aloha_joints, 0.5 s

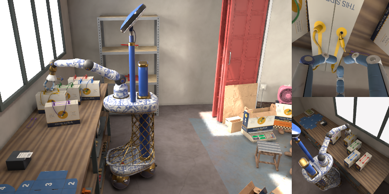R joints -28 55 -54 55 49 75 -93, 705 75 233, 23 8 -97, 20 97 13, 20, tips 0 -18 133, 16 9 133, -16 9 133. Torso joints 573. Base. Camera -75 2396 1039, -4 -93 -36, -100 5 -1
[-0.486, 0.955, -0.943, 0.960, 0.861, 1.308, -1.622, 0.14, 0.000, -0.018, 0.133, 0.016, 0.009, 0.133, -0.016, 0.009, 0.133, 0.573, 0.000, 0.000, 0.000]

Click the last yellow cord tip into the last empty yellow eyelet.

[-0.537, 0.979, -0.943, 1.072, 0.897, 1.213, -1.673, 0.15, 0.000, -0.018, 0.133, 0.016, 0.009, 0.133, -0.017, 0.010, 0.133, 0.571, 0.000, 0.000, 0.000]
